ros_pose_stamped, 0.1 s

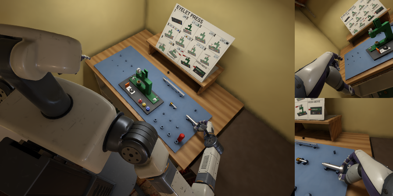R 430 -459 35, 27 56 -79, 90 -43 0, 14, tips 15 26 125, 15 66 126, 7 43 74, -10 40 66, -21 39 60. L 420 300 221, 32 -12 -94, -88 32 -34, 71, tips 15 12 123, 15 -105 123, 6 -44 74, -10 -41 66, -22 -40 59. Base. Camera -52 -281 961, 49 16 -86, 39 -92 5
right_pose: {position: {x: 0.4297, y: -0.4591, z: 0.0352}, orientation: {x: -0.800, y: -0.503, z: -0.276, w: 0.174}}
right_gripper: {position: 0.0138}
right_thumb: {thumb_x: 0.0151, thumb_y: 0.0260, thumb_z: 0.1247}
right_index: {index_x: 0.0149, index_y: 0.0661, index_z: 0.1258}
right_middle: {middle_x: 0.0066, middle_y: 0.0435, middle_z: 0.0744}
right_ring: {ring_x: -0.0099, ring_y: 0.0400, ring_z: 0.0664}
right_little: {little_x: -0.0209, little_y: 0.0387, little_z: 0.0596}
left_pose: {position: {x: 0.4202, y: 0.2999, z: 0.2212}, orientation: {x: -0.564, y: 0.807, z: -0.142, w: 0.098}}
left_gripper: {position: 0.0713}
left_thumb: {thumb_x: 0.0148, thumb_y: 0.0119, thumb_z: 0.1226}
left_index: {index_x: 0.0147, index_y: -0.1052, index_z: 0.1234}
left_middle: {middle_x: 0.0064, middle_y: -0.0436, middle_z: 0.0740}
left_ring: {ring_x: -0.0100, ring_y: -0.0406, ring_z: 0.0664}
left_little: {little_x: -0.0216, little_y: -0.0396, little_z: 0.0592}
base: {forward: 0.0000, left: 0.0000, turn_left: 0.000}

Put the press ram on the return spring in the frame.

right_pose: {position: {x: 0.4296, y: -0.4592, z: 0.0354}, orientation: {x: -0.800, y: -0.503, z: -0.276, w: 0.174}}
right_gripper: {position: 0.0000}
right_thumb: {thumb_x: 0.0171, thumb_y: 0.0480, thumb_z: 0.1177}
right_index: {index_x: 0.0189, index_y: 0.0451, index_z: 0.1178}
right_middle: {middle_x: 0.0066, middle_y: 0.0435, middle_z: 0.0714}
right_ring: {ring_x: -0.0099, ring_y: 0.0400, ring_z: 0.0634}
right_little: {little_x: -0.0209, little_y: 0.0397, little_z: 0.0576}
left_pose: {position: {x: 0.4203, y: 0.2999, z: 0.2211}, orientation: {x: -0.564, y: 0.807, z: -0.142, w: 0.098}}
left_gripper: {position: 0.0714}
left_index: {index_x: 0.0146, index_y: -0.1052, index_z: 0.1234}
left_middle: {middle_x: 0.0064, middle_y: -0.0436, middle_z: 0.0739}
left_ring: {ring_x: -0.0100, ring_y: -0.0406, ring_z: 0.0666}
left_little: {little_x: -0.0215, little_y: -0.0396, little_z: 0.0592}
